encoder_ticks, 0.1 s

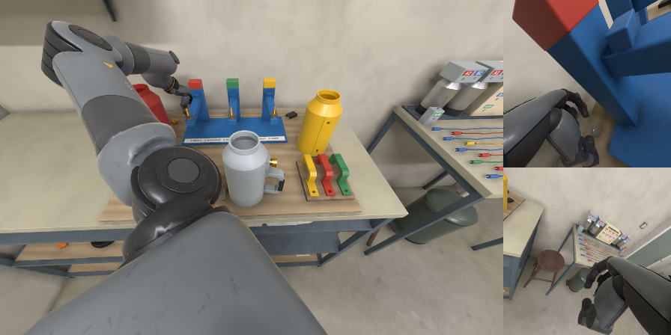R joints 47 68 -4 101 80 -96 6, 587 -345 281, 0 -1 -100, 91 42 0, 7, tips 17 30 107, 25 63 109, 6 44 75, -13 40 66. L joints 69 118 -110 65 158 -41 -53, 311 795 37, 0 0 -100, -96 -27 0, 20, tips 17 -22 107, 26 -71 109, 6 -44 75, -13 -40 66. Torso joints 547. Base. Head 53 50. Camera 96 62 478, 38 52 -76, 80 -60 0
2586,2820,2001,3194,2961,958,2118,7,17,30,107,25,63,109,6,44,75,-13,40,66,2836,3387,797,2789,3844,1584,1448,20,17,-22,107,26,-71,109,6,-44,75,-13,-40,66,547,0,0,2048,2655,2615

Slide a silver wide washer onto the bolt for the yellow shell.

2586,2820,2002,3195,2961,958,2117,7,18,29,108,26,64,109,6,44,74,-13,40,66,2836,3362,766,2766,3895,1592,1413,20,18,-21,108,27,-71,109,6,-44,74,-13,-40,66,547,0,0,2048,2655,2615
